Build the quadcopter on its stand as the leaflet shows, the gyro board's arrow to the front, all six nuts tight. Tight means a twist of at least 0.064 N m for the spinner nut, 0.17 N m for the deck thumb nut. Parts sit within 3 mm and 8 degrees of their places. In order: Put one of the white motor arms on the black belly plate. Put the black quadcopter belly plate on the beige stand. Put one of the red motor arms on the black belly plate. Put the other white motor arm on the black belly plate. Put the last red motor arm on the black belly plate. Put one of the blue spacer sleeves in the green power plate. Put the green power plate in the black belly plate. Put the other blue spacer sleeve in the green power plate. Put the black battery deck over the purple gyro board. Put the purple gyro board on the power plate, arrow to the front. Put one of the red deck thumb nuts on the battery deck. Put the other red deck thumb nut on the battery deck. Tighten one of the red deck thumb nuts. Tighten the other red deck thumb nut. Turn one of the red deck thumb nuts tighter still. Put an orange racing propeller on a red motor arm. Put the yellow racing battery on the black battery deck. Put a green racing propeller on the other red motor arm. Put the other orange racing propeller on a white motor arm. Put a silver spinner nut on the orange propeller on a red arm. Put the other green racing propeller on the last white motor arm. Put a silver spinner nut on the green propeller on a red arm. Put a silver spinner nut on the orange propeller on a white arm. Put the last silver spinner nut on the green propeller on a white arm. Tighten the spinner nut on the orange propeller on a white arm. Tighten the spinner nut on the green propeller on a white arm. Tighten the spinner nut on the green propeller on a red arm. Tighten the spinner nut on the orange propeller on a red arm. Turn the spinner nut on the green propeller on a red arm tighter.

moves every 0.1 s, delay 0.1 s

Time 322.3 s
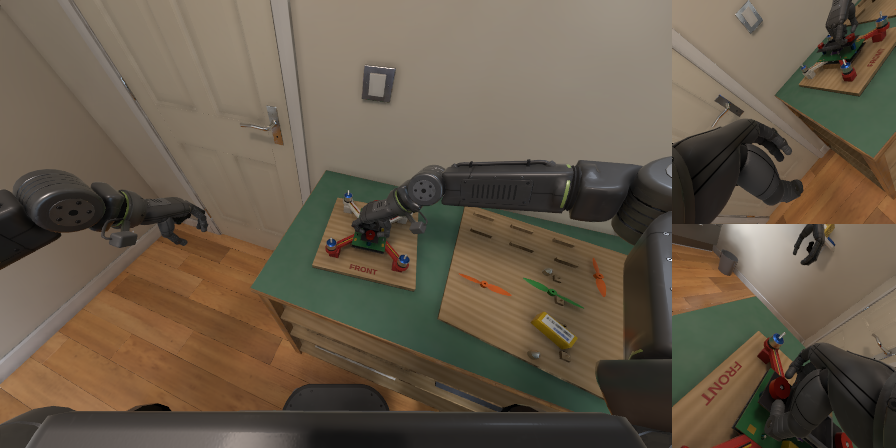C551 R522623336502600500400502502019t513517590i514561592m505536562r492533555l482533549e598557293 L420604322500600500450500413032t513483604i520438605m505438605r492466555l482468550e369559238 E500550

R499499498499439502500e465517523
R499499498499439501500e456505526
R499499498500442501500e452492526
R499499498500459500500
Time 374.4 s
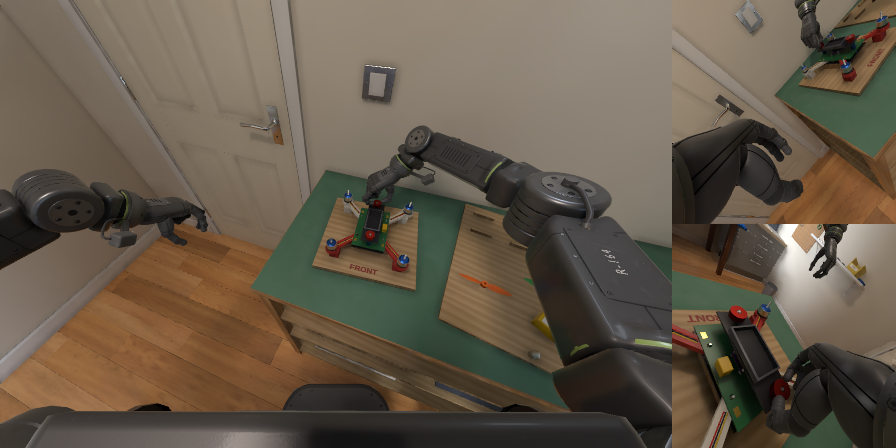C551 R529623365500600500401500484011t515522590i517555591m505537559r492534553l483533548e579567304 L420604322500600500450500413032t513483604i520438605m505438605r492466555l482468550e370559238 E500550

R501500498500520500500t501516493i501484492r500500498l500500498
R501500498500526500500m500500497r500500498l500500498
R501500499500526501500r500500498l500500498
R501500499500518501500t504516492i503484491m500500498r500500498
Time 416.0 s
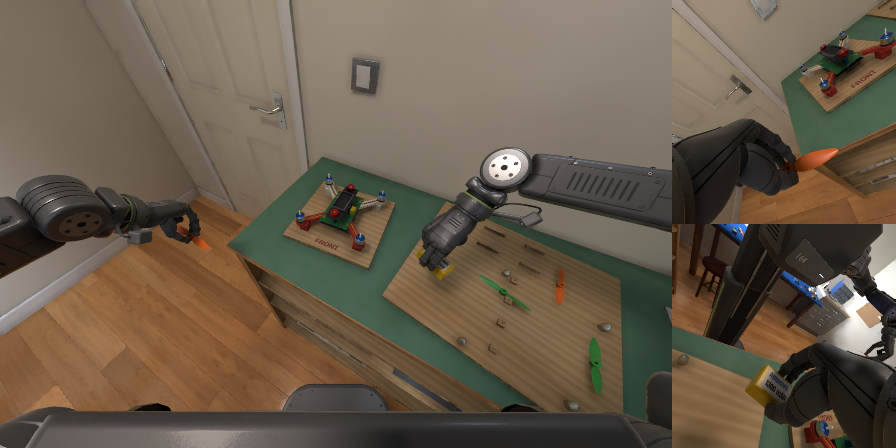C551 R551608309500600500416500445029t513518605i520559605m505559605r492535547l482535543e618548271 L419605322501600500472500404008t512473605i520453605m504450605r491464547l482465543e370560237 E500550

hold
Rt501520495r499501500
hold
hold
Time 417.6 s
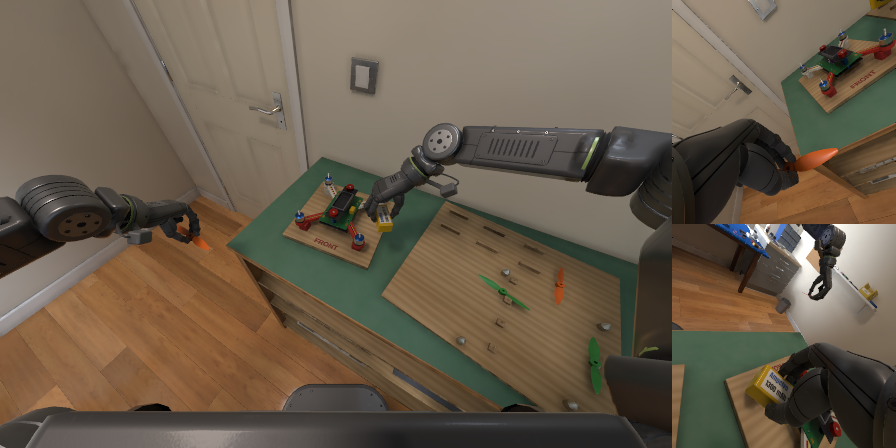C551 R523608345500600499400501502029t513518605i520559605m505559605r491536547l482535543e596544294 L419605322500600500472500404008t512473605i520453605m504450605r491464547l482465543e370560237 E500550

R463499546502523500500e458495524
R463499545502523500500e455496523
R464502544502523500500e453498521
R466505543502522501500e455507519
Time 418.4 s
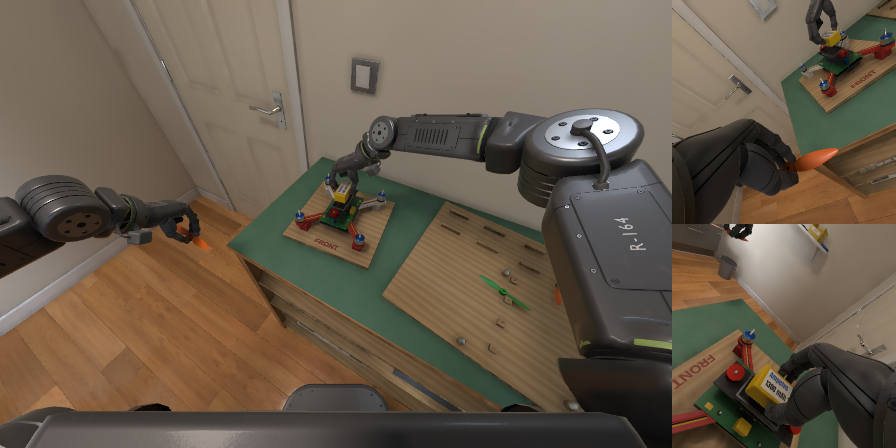C551 R504614369500600499409501542029t513518605i520559605m505559605r491536547l482535543e570548306 L419605322501600500472500404008t512473605i520453605m504450605r491464547l482465543e370560237 E500550

R501505500
R501503499
R501502499
R501502499
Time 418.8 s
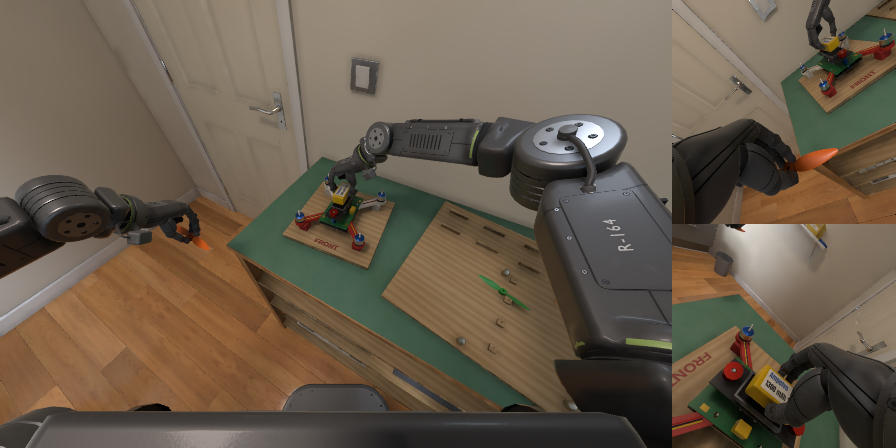C551 R503615370500600500409501542029t513518605i520559605m505559605r491536547l482535543e570549307 L419605322501600500472500404008t512473605i520453605m504450605r491464547l482465543e370560237 E500550

R501502498 Lt503487496i498507497m501506497
R501502498
hold
R501501499
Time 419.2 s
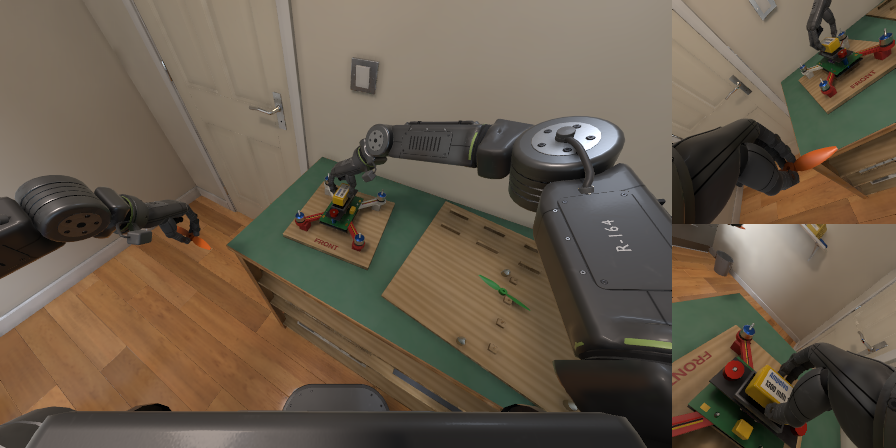C551 R503616370500600500409501542029t513518605i520559605m505559605r491536547l482535543e570550307 L419605322501600500472500404009t513473605i520453605m506450605r491464547l482465543e370560237 E500550

Lt501490497i499505498m499503498
Lt501491498m499503499
Lt501491497
hold
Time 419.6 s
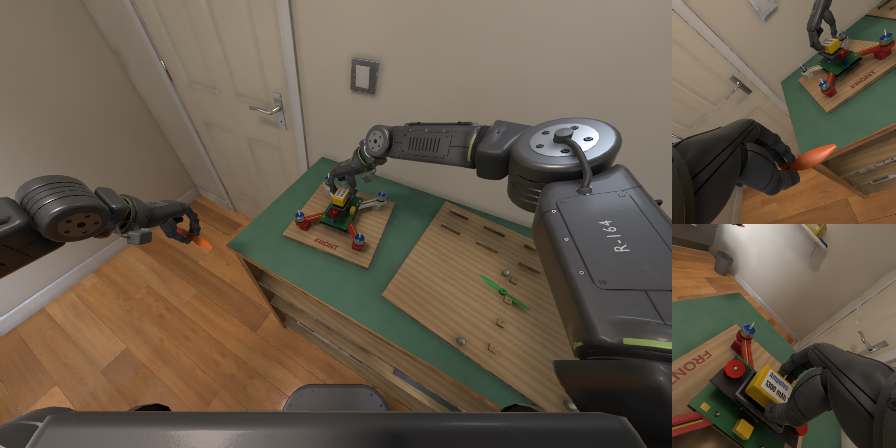C551 R503617370500600500409501542029t513518605i520559605m505559605r491536547l482535543e569550307 L419605322501600500472500404009t514473605i520452605m505450605r491464547l482465543e370560237 E500550

hold
hold
hold
R502498498
hold
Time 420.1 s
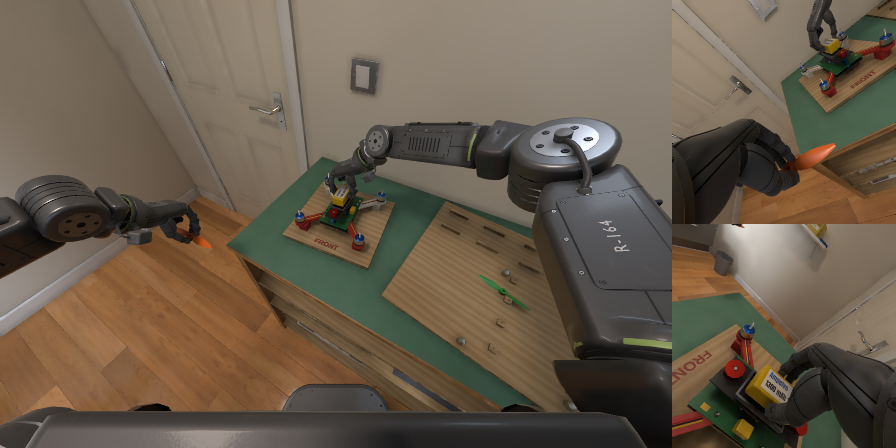C551 R504617370500600500409501542029t513518605i520559605m505559605r491536547l482535543e570550307 L419605322501600500472500404009t514473605i520452605m505450605r491464547l482465543e370560237 E500550

hold
hold
Lt500491497i499505498
R501499498500501501500
R502500498501502501500
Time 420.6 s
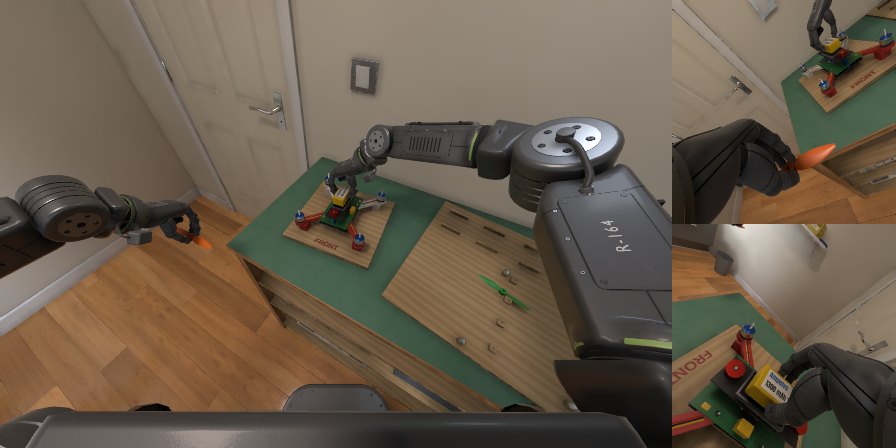C551 R504616370500600500409500542029t513518605i520559605m505559605r491536547l482535543e570550306 L419605322501600500472500404009t513473604i520452605m505450605r491464547l482465543e370560237 E500550

hold
R502500498
R501501498
R501503498
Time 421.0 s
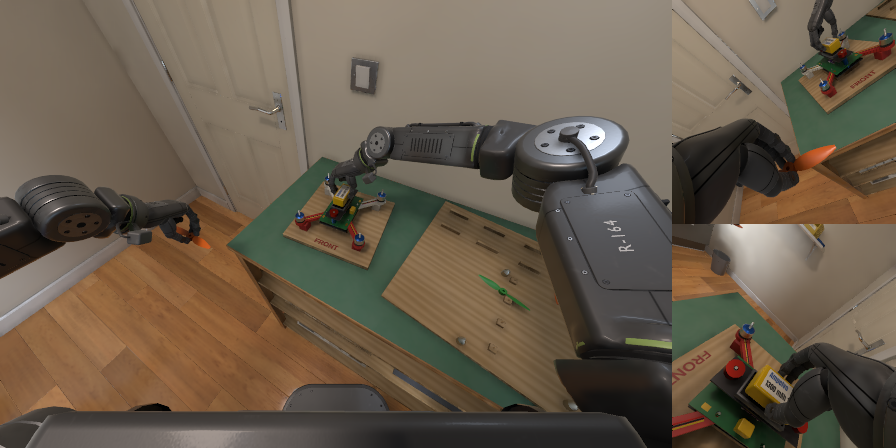C551 R504617369500600501410499544029t513518605i520559605m505559605r491536547l482535543e571549306 L419605322501600500472500404009t513473604i520452605m505450605r491464547l482465543e370560237 E500550

R501504499
R501504499
R501504499
R501504498
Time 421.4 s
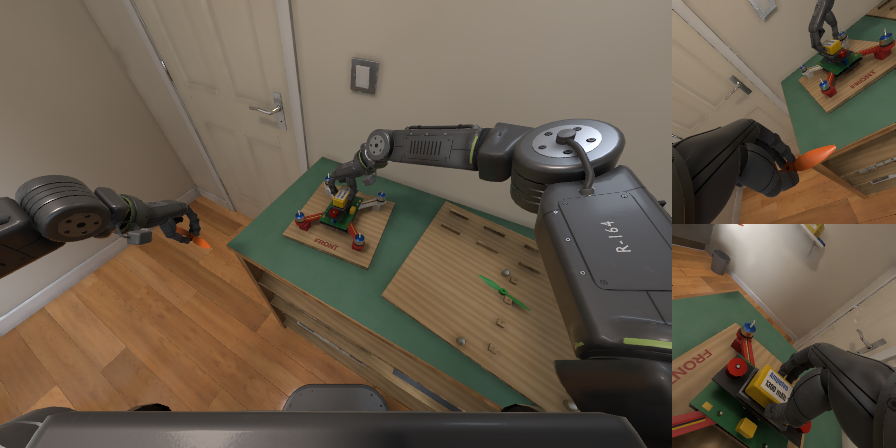C551 R504619369500600500410500544029t513518605i520559605m505559605r491536547l482535543e570551306 L419605322501600500472500404009t513473604i520452605m505450605r491464547l482465543e370560237 E500550

R502504499
R502505499
hold
R501499499
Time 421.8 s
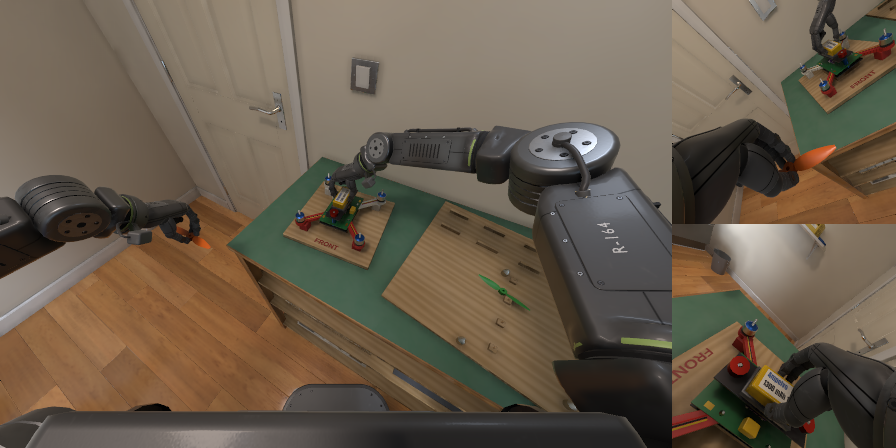C551 R504620369500600500410500544029t513518605i520559605m505559605r491536547l482535543e570552307 L419605322501600500472500404009t513473604i520452605m505450605r491464547l482465543e370560237 E500550

R501497499
hold
hold
hold
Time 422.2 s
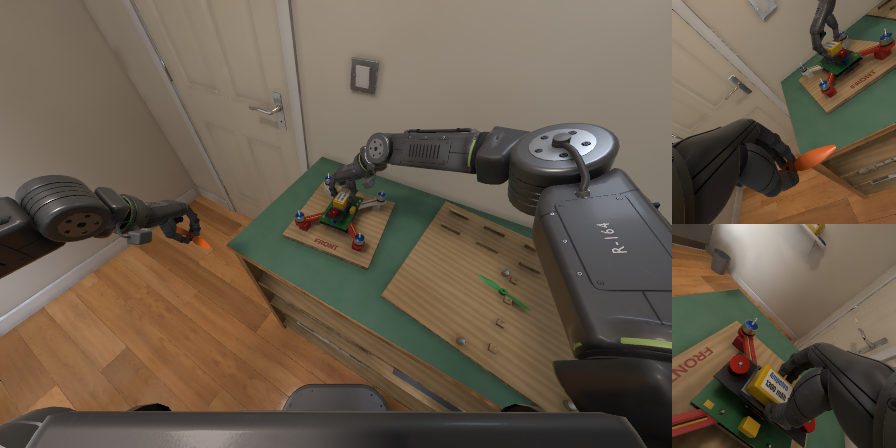C551 R504620369500600500410500544029t513518605i520559605m505559605r491536547l482535543e570551307 L419605322501600500472500404009t513473604i520452605m505450605r491464547l482465543e370560237 E500550

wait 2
Rt501518496i499491498m500492497
Rt500508499i499496499m500496499
Rt500499500i500501500m500501500
Rt500499500
Rt500499500i500502500m500502500 Lt500491498i499504499m500505498
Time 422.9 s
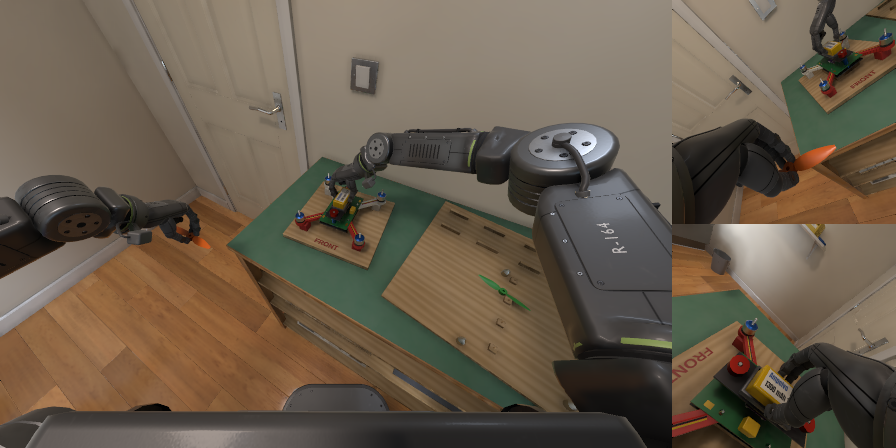C551 R504620369500600500410500544032t513516605i520560606m505561605r491536547l482535543e570551307 L419605322501600500472500404009t513473604i520452605m505450605r491464547l482465543e370560237 E500550

Rt500498500i500502500m500502500
Rt500496500i500504500m500504500
Rt500495500i500506500m500505500r500498502l500499503
Rt500497500r500499503
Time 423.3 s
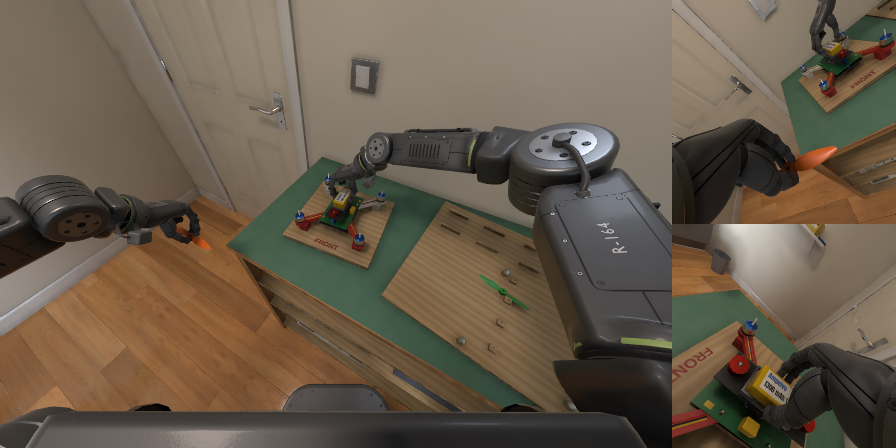C551 R504620369500600500410499544038t513513605i520563606m505564605r491536547l482535543e570551307 L419605322501600500472500404009t512473605i519452605m505450605r491464547l482465543e370560237 E500550

Rm500503500r500498506l501498505
Rl500500503
R501493499r500500503l500500502 L507499503
R502484498r500500502l500500501 L516500509
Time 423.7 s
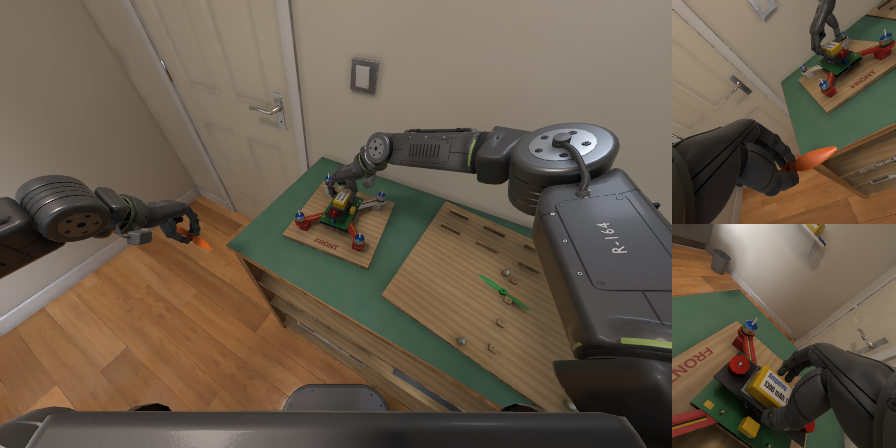C551 R504620369500600500410500544044t513511605i520567606m505567605r491534553l482534548e570551307 L419605322501600500472500404009t512473605i519452605m505450605r491464547l482465543e370559238 E500550

R509474494500502500500l500500501 L530501518500499501500
R519468488500504500500r500500502 L543502527500498501500
R532471480500507500500l501500501e532467483 L552503533501497501500
R544479472499510500500e541466476 L557502535t501489497i500505498
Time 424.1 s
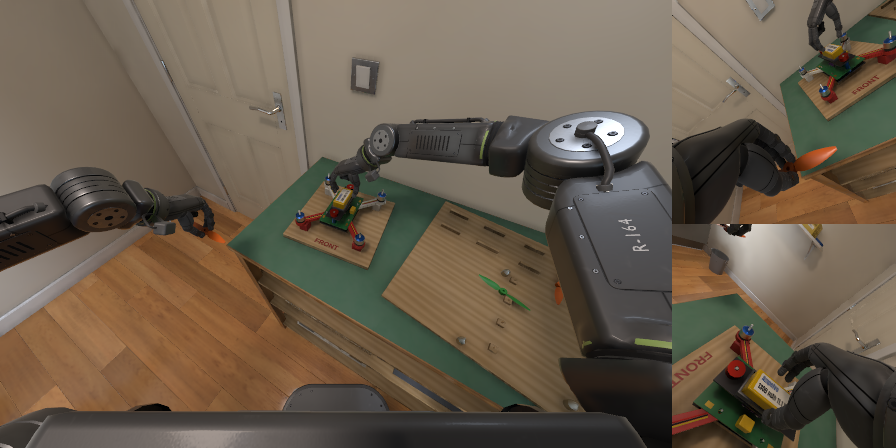C551 R508611367500600501411499546044t513511605i520567606m505567605r491534555l481534549e578543303 L429605329500600499473499404009t512473605i519452605m505450605r491464547l482465543e374552255 E500550

R552488466499511500500e548475471 L559502536501497501500t501488497m500506497
R555493464499512500500e553487467 L559502536t501487496i499506498
R555496463499512500500l500499501e555499463 L559503537501497501500
R555497464499513500500e556509460 L559504537502497501500t502488496e551490558
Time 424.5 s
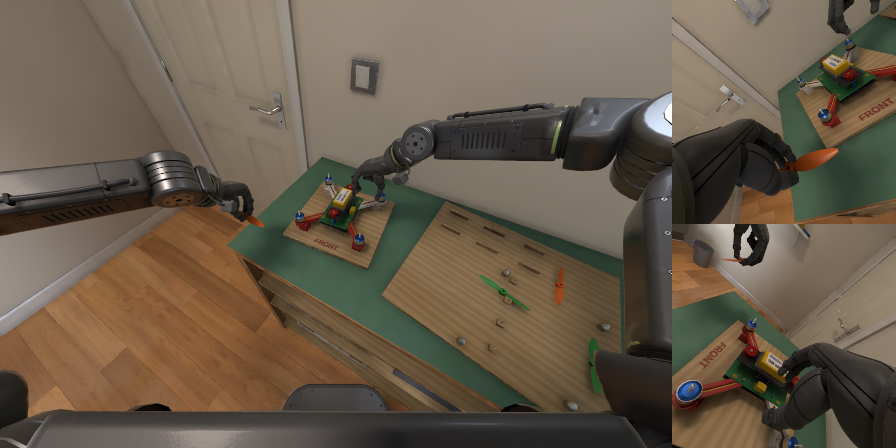C551 R525607356500600501418499558044t513511605i520567606m505567605r491534556l482533549e595536292 L449607342498600499476499403009t512473605i520453605m506450605r491464547l482465543e386545278 E500550

R555497464499513500500e555518455 L557508536e553496553
R556497464499512500500e552523452 L553514533502498500500e552503546
R556497463499512500500e547526448 L541520525
R555497464499512500500 L526523516501499500500
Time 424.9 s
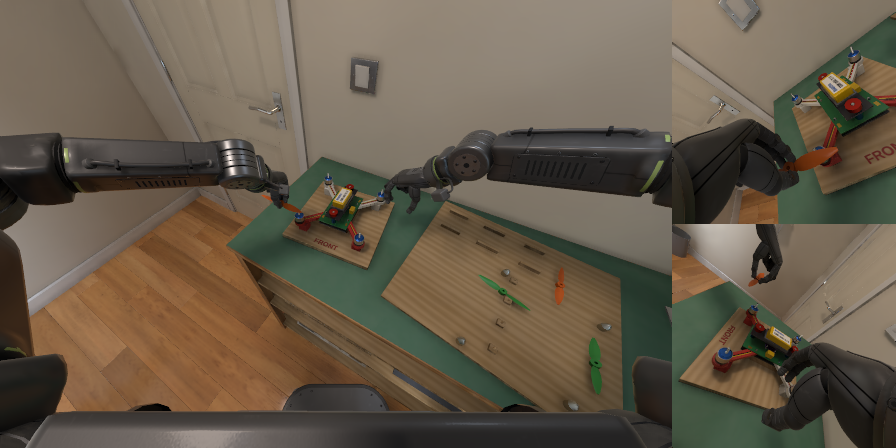C551 R543606344499600501428499569044t513511605i520567606m505567605r491534556l482532550e613543275 L467610355497600500479499402009t513473605i520452605m506450605r491464547l482465543e403544295 E500550

R554497464499513499500 L511519507
R554497464499513499500 L503513502501499500500
R552497464499512499500 L499507500
R551497465499512499500 L499504499
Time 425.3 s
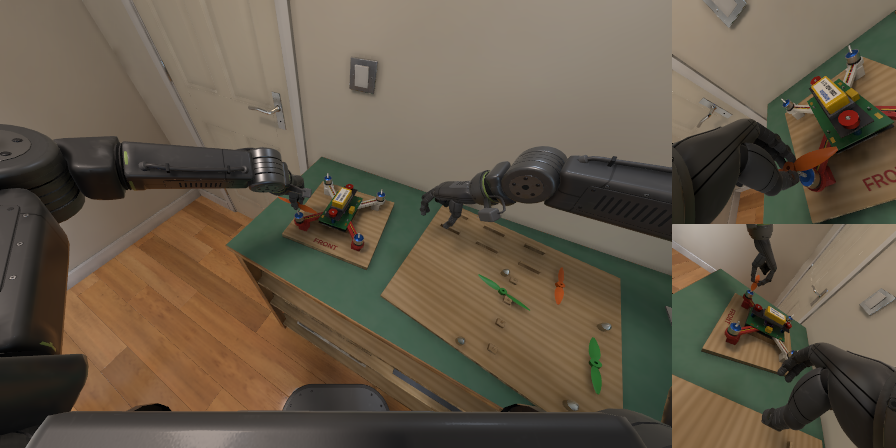C551 R563605332499600501440499580044t513511605i520567606m505567605r491534556l482532550e625551253 L472617358497600500480500402009t513473605i520452605m506450605r491464547l482465543e407548298 E500550

R544498471499510499500 L499503499
R533499478499508500500 L499503499
R520499486
L498502500
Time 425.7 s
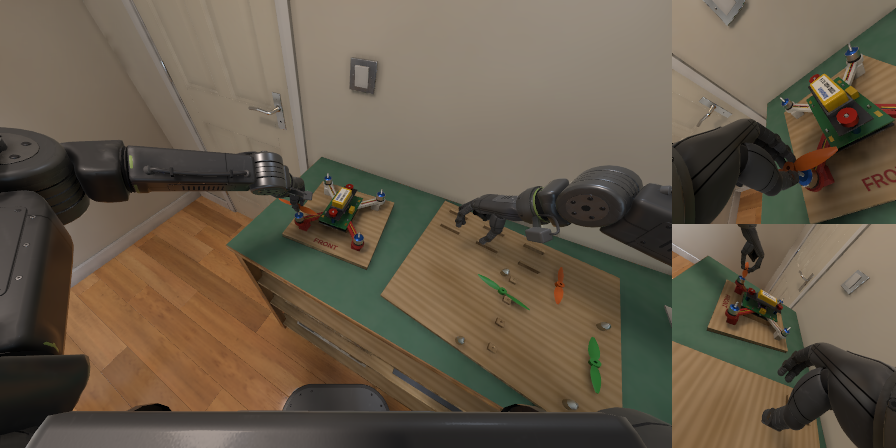C551 R577604323499600501449499586044t513511605i520567606m505567605r491534556l482532550e628559239 L472618358497600501480500402009t513473605i520452605m506450605r491464547l482465543e407548298 E500550

R503499497 L499502499
L499502499
hold
hold
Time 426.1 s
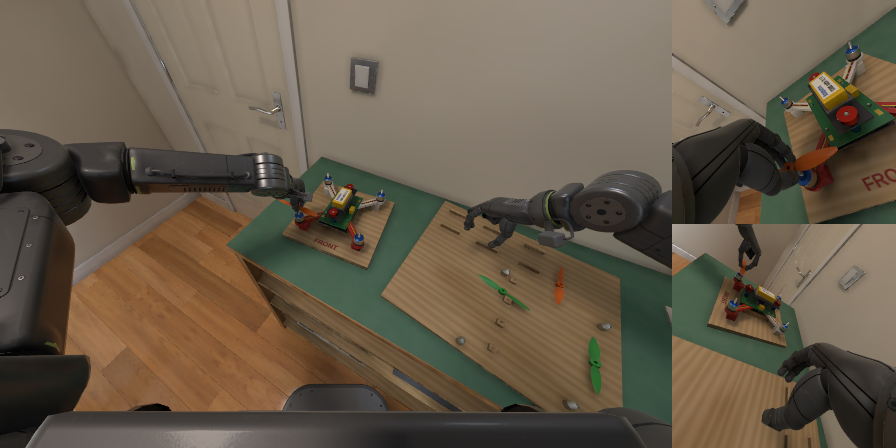C551 R579604322499600500450500586044t513511605i520567606m505567605r491534556l482532550e628559237 L472619358497600501480500402009t513473605i520452605m506450605r491464547l482465543e407549298 E500550

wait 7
R498499499 L498499499
R497499499
hold
hold
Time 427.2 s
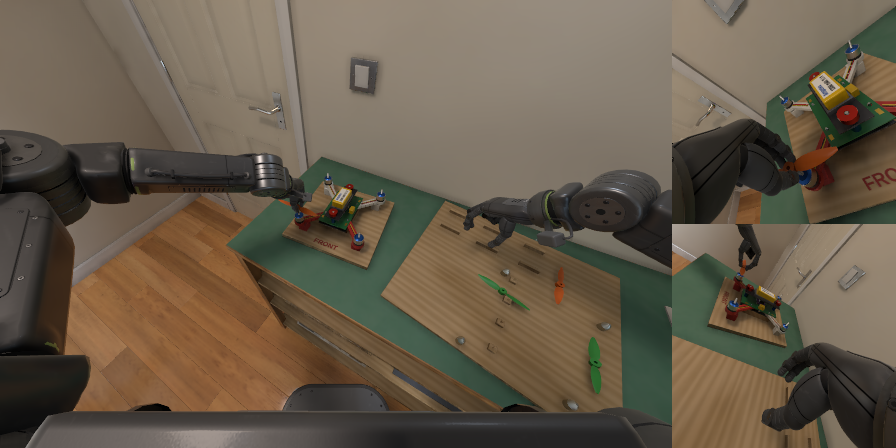C551 R578604322499600500450500586044t513511605i520567606m505567605r491534556l482532550e628559238 L472619358497600501480500402009t513473605i520452605m506450605r491464547l482465543e407549298 E500550

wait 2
L499500499500500497500
L498500500500499494500
L498501500499499494500
hold
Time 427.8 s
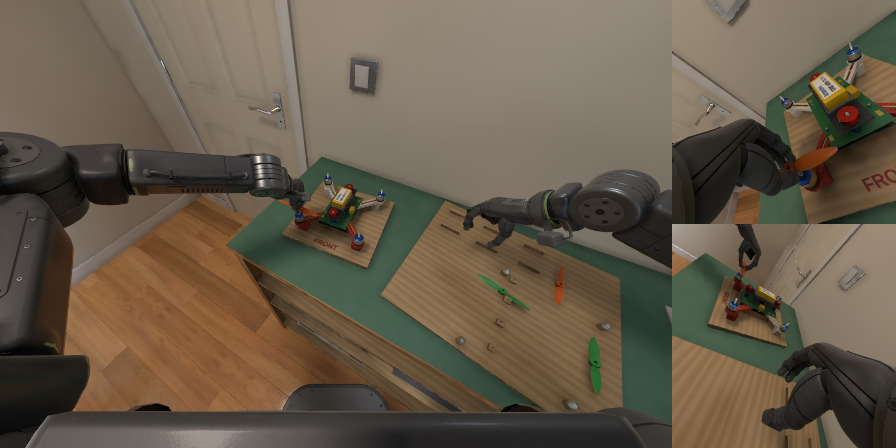C551 R578604322499600500450500586044t513511605i520567606m505567605r491534556l482532550e628559238 L472619358501600501481501402009t513473605i520452605m506450605r491464547l482465543e405550297 E500550

L499503499500500498500
L499504499
L499506499
L499506499
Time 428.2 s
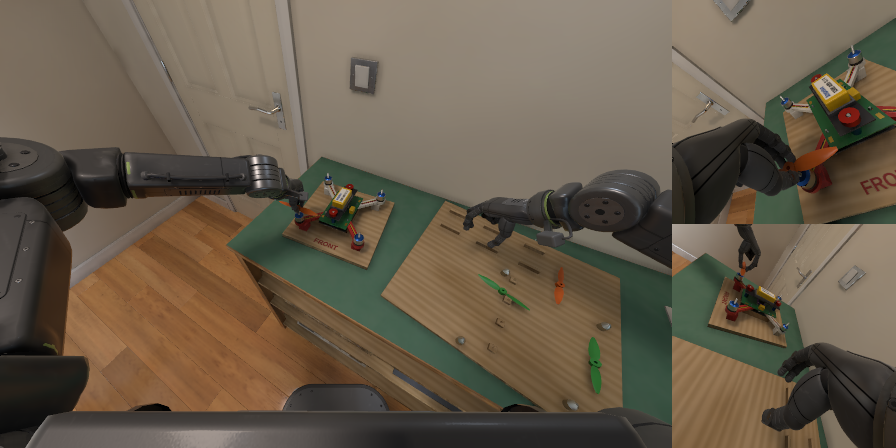C551 R578604322499600500450500586044t513511605i520567606m505567605r491534556l482532550e628559238 L472620358503600500481501402009t513473605i520452605m506450605r491464547l482465543e405551297 E500550

L499506499
L499506499
L499506499
L499506498e503501502
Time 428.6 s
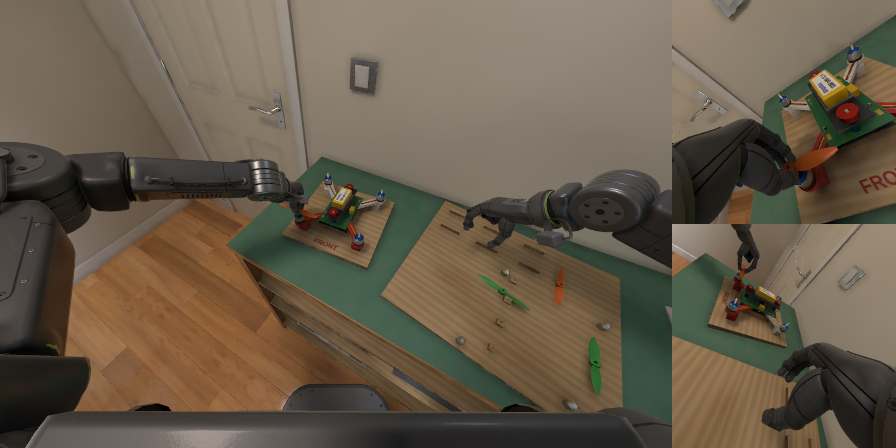C551 R578604322499600500450500586044t513511605i520567606m505567605r491534556l482532550e628559238 L472622358503600500481501402009t513473605i520452605m506450605r491464547l482465543e405552297 E500550

L499506498
L499506499
L499505499
hold
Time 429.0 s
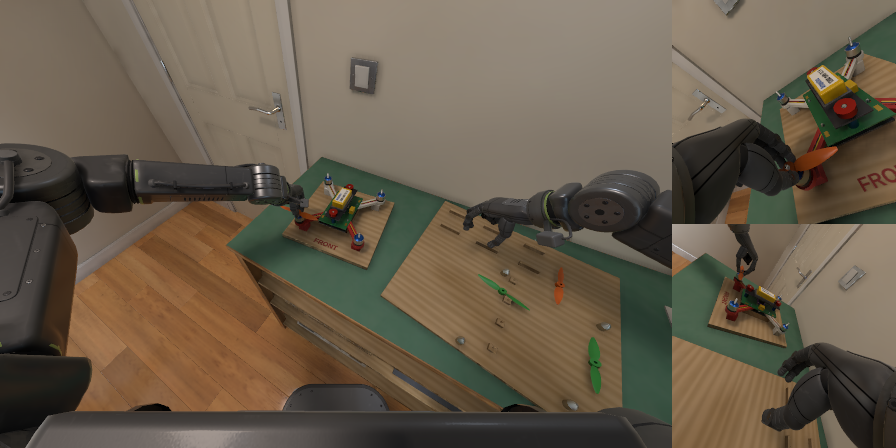C551 R578604322499600500450500586044t513511605i520567606m505567605r491534556l482532550e628559238 L472625358503600500481501402009t513473605i520452605m506450605r491464547l482465543e405553298 E500550

hold
Lt501489497i499505498m499505498
Lt501495499i500502499m500502499
Lt500501500i500499500m501500500
Lt500501500m501499500
Lt500502500i500498500m500498500
Lt500502500i500497500m500497500
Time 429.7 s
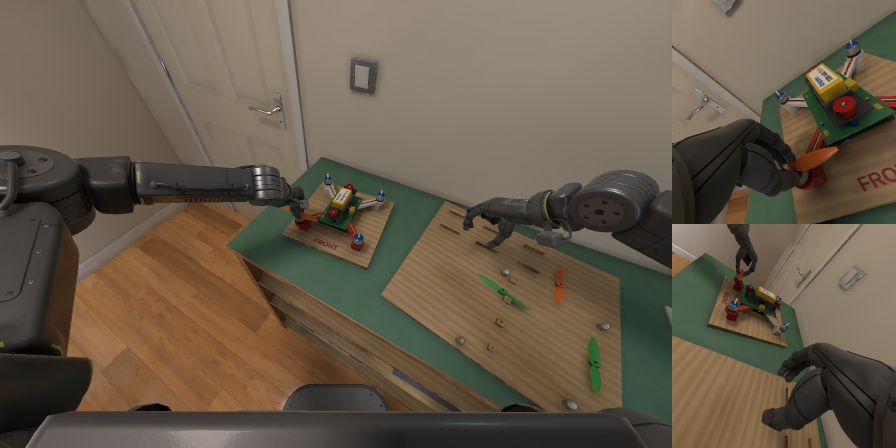C551 R578604322499600500450500586044t513511605i520567606m505567605r491534556l482532550e628559238 L472625359503600501481501402012t513475605i520452605m506449605r491464547l482465543e405553298 E500550

Lt500504500i500495500m500496500
Lt500505499i500489500m500492500r500501504l500501503
Li500488500m499492500r500501503
Lt500502500i500494500m499494501r500502506l501502505
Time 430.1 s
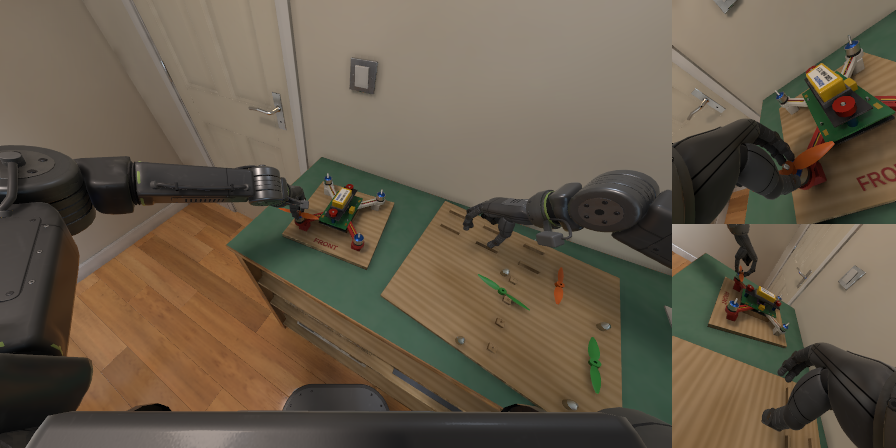C551 R578604322499600500450500586044t513511605i520567606m505567605r491534556l482532550e628559238 L472625358503600500481501402023t513479604i520444605m506443605r491465549l482465544e405553298 E500550

L500499499i500499500m500500501r500500503l500500503
L500493499i500502500r500500503
L500484499r500500502l500500501
L499472499m500501500l500500501
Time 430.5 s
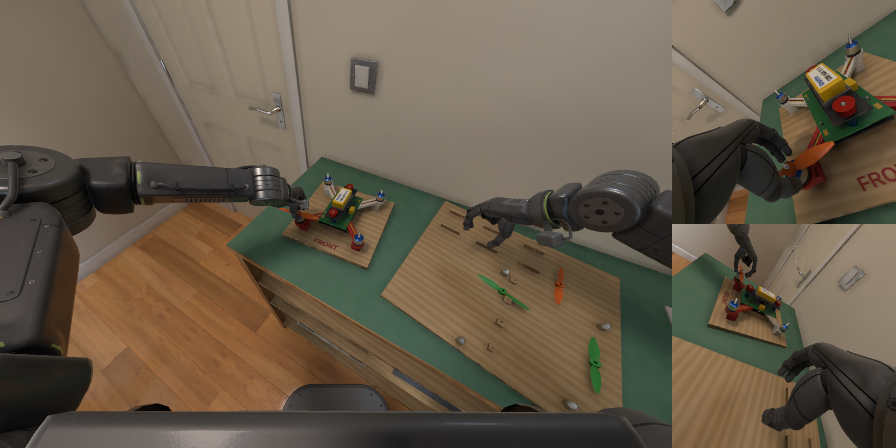C551 R578604322499600500450500586044t513511605i520567606m505567605r491534556l482532550e628559238 L472624358503600500481501402026t513480605i520441605m506441606r492465553l481466548e405552298 E500550

L499462499
L499460499r500500501l500500501e497479495
L499466498e499480496
L500478499
